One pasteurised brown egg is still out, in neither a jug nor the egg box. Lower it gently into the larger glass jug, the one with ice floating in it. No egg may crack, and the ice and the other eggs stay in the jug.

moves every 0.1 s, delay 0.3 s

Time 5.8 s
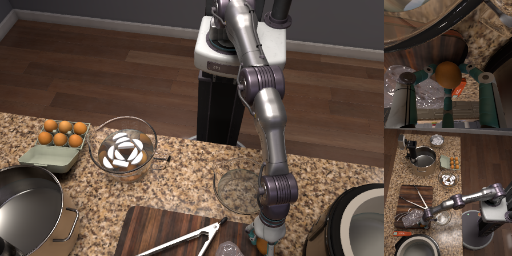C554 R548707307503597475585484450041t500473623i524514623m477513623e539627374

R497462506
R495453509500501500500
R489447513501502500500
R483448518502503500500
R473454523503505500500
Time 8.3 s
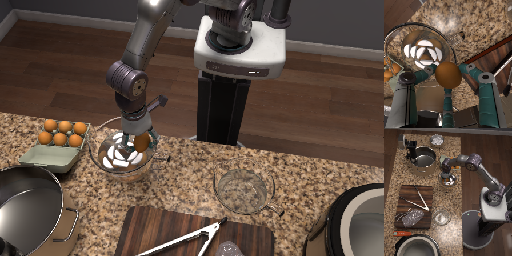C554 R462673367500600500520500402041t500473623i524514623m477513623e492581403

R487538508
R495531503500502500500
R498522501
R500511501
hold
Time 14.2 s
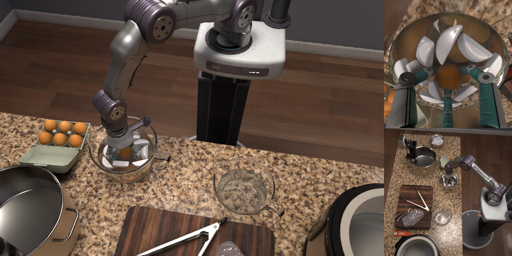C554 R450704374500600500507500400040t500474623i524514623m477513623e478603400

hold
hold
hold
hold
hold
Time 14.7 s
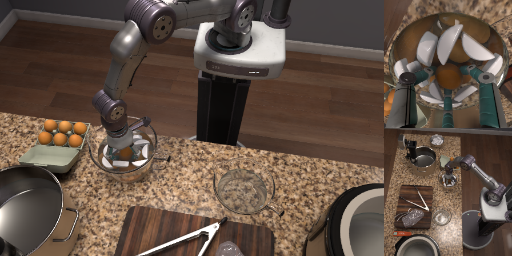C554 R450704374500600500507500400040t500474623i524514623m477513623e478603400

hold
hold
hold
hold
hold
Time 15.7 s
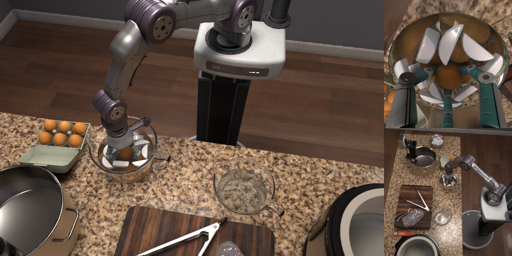C554 R450704374500600500507500400040t500474623i524514623m477513623e478603400

hold
hold
hold
hold
hold
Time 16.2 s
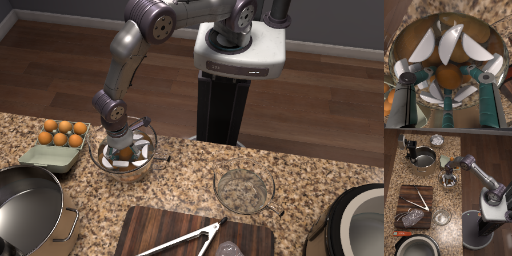C554 R450704374500600500507500400040t500474623i524514623m477513623e478603400

hold
hold
R501500501
R501502501
R502503501499500501500
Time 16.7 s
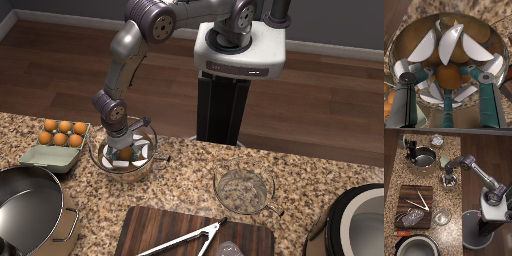C554 R450704374500600500507500400040t500474623i524514623m477513623e478603400

R501504500
R501504500
R501505500
R501505501500501500500
R500505501
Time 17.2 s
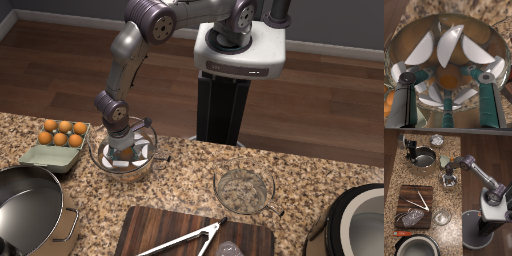C554 R451705374500600500507500400040t500474623i524514623m477513623e478603399

R500504501
hold
hold
hold
hold
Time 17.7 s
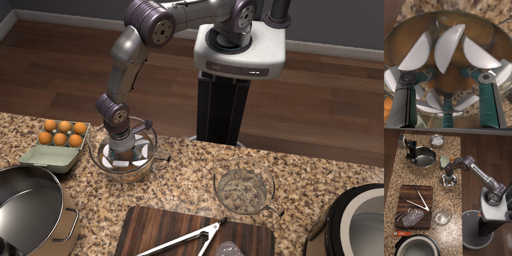C554 R451708374500600500506500400040t500474623i524514623m477513623e477605399

hold
hold
Rt500507498i488493496m511494496
Rt500500499i496498499m503498499
Rt500491500i506503500m493504500
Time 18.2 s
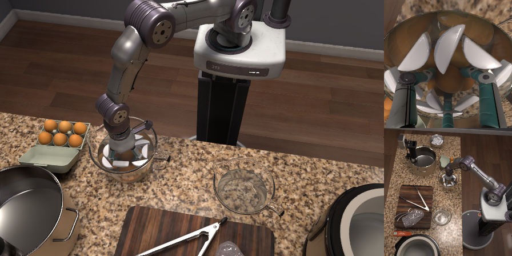C554 R451708374500600500506500400040t500474623i524514623m477513623e477605399

Rt500488500i510506500m489507500
Rt500488501i511506500m488507500
Rt500494500i507504500m493504500
Rt500498500i502501500
hold
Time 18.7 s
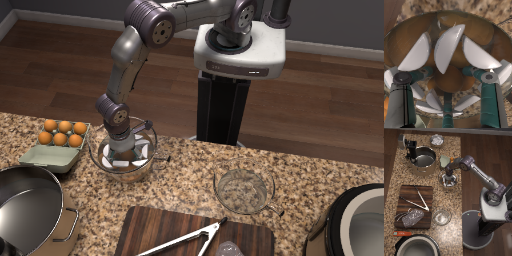C554 R451708374500600500506500400061t500462623i532518623m468518623e477605399

R500498501
R500494501
R500489501
R501484501
R501479501
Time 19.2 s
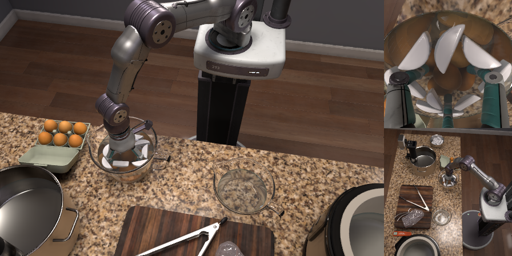C554 R451707374500600500506500400066t500460623i534520623m466520623e477605399

R501474501
R500469501
R500465501
R501460501
R501456501
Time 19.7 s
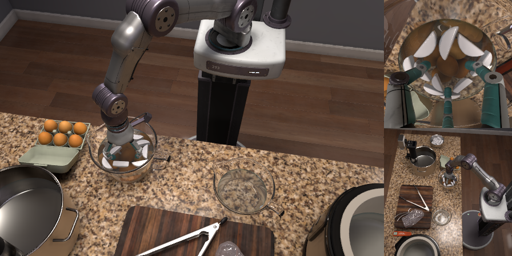C554 R451696374499600500506500400066t500460623i534520623m466520623e480596401

R501453501
R500453501
R500458501
R500467501
R500478501
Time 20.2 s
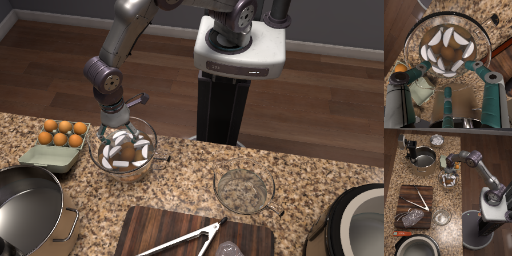C554 R451674374499600499506500400066t500460623i534520623m466520623e486583407

R500489500
R500497500
hold
hold
hold
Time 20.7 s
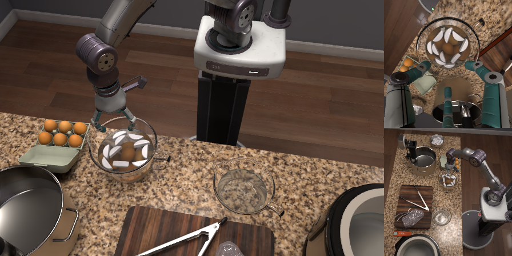C554 R451664374500600500506500400066t500460623i534520623m466520623e488578409

hold
hold
hold
hold
hold
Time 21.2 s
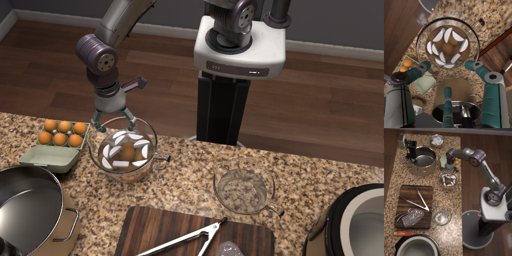C554 R451664374500600500506500400066t500460623i534520623m466520623e488579409

hold
hold
hold
hold
hold
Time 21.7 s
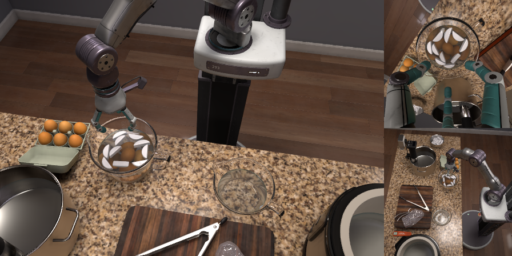C554 R451664374500600500506500400066t500460623i534520623m466520623e488579409

hold
hold
hold
hold
hold
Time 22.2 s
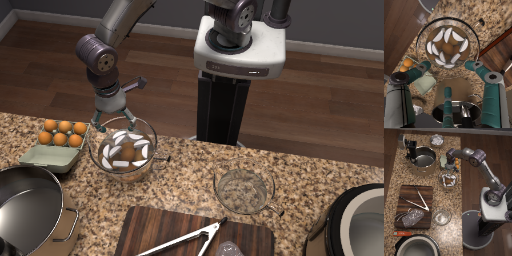C554 R451664374500600500506500400066t500460623i534520623m466520623e488579409

done
